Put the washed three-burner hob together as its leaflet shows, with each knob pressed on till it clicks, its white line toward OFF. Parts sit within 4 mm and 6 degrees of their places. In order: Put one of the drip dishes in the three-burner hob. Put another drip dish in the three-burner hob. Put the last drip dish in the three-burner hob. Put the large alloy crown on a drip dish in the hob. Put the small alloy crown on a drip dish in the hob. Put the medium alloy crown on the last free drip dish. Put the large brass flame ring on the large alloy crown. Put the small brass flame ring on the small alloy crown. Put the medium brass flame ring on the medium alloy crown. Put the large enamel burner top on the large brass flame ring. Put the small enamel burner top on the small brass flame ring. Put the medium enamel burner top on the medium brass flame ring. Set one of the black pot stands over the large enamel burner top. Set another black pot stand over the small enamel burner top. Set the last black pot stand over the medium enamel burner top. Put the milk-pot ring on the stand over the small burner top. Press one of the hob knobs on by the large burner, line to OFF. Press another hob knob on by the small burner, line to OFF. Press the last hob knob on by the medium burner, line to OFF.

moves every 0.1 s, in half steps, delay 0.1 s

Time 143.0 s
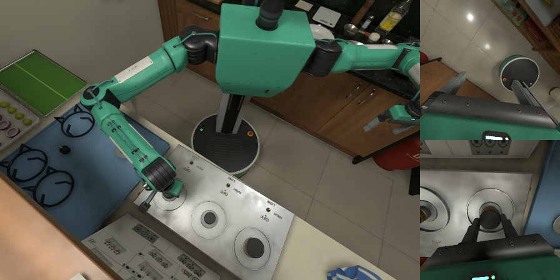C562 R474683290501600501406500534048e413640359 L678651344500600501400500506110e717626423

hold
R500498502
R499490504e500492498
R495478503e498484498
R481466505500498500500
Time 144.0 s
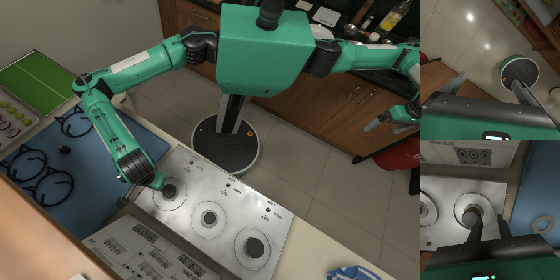C562 R455675294500600501403500526028e405634371 L678651344500600501400500506110e717626423

R389504522500486500500
R391508521500486500500
R391510523500488500500e476480559
R389510522500488502500
R389510522500486502500
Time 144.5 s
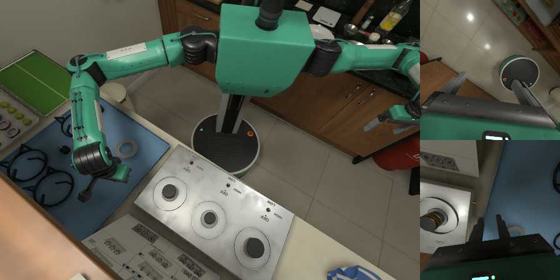C562 R426677299500600501401500514028e398630387 L678651344500600501400500506110e717626422

R391510523500486500500
R391510523498488500500
R391510523500488502500
R391510523500486502500
R391510521500486500500
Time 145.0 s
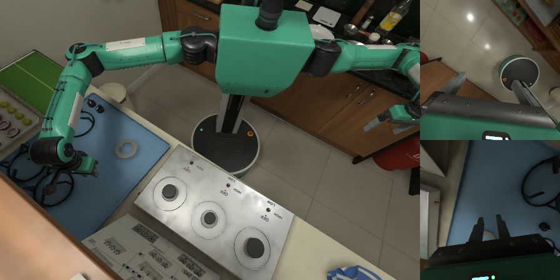C562 R396680304500600501400500501028e395629397 L678651344500600501400500506110e717626422

R391510523500488500500
R393510521498488502500
R393510521498486502500
R393510523500486502500e501496492
R399510520500488502500
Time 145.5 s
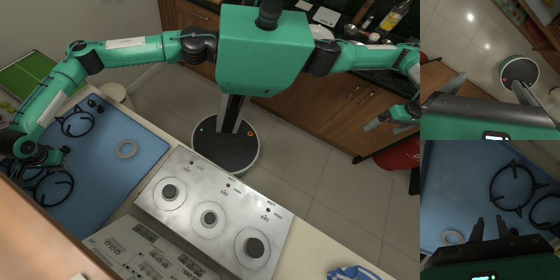C562 R367684310500600500401500489028e395628399 L678651344500600501400500506110e717626423

R412508516500490502500
R433506513500492502500
R452500510500494502500
R473498506500496502500
hold
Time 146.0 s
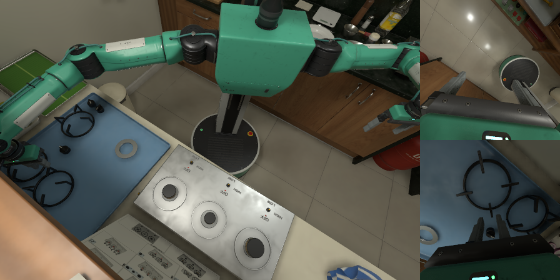C562 R351685313500600500402500482028e396629394 L677651344500600501400500506110e717625423

R500498502
hold
R502498502500500500500
R502510500
R502532498500498500500
R504552499
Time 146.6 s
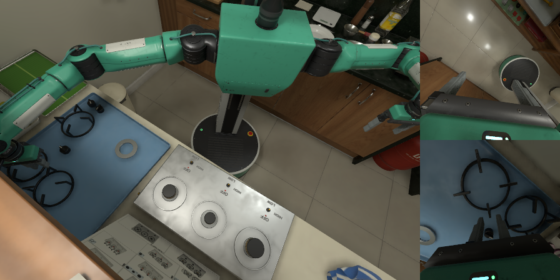C562 R350689313500600500402500481028e396630394 L678651344500600501400500506110e717625423

R502560500
R502550502
R502530502
R502512502
R502502502
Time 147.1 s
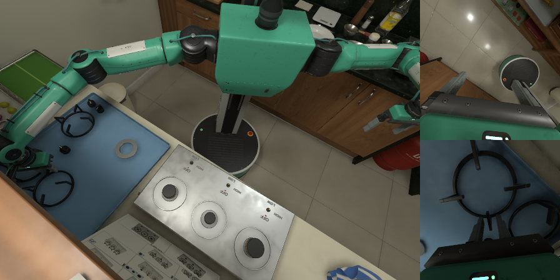C562 R351700312500600500402500481028e397633393 L677651344500600501400500506110e717625423

hold
R500498500500500500471
hold
hold
hold
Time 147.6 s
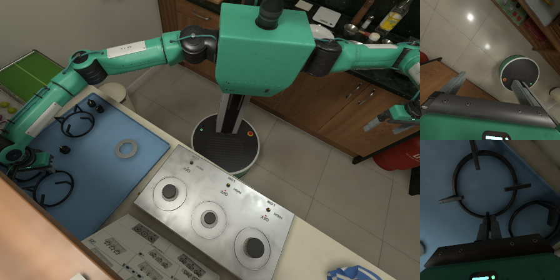C562 R351700312500600500402500481006e397634392 L677651344500600501400500506110e717625423

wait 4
R504496503
hold
R504496503
hold
hold
R502482502
R504466501
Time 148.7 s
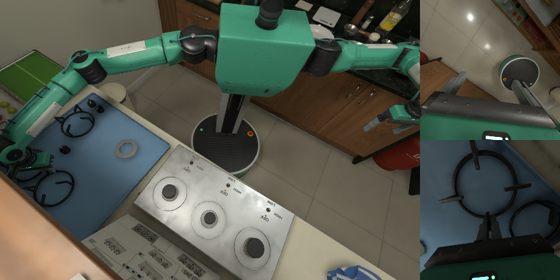C562 R351700312500600501402500481006e397633393 L677651344500600501400500506110e717625423

R512444500498500500500
R525432496
R558438491
R590450484
R607460481
